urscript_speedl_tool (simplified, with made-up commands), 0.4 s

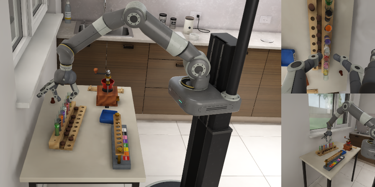R -331 898 1632, -7 100 0, -100 -7 3, 32, tips 0 -29 176, 30 125 157, 0 26 178, -30 124 157. Base. Camera 1059, 4 45 89, 100 -9 0

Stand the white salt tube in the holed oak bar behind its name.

speedl(in_tool([0.003, -0.005, 0.032, 0.00, 0.00, -0.03]), a=5)
rq_move(200)
set_thumb([0.000, 0.000, 0.000])
set_index([0.000, 0.000, 0.000])
set_middle([0.000, 0.000, 0.000])
set_ring([0.000, 0.000, 0.000])
set_base([0.000, 0.000, 0.000])
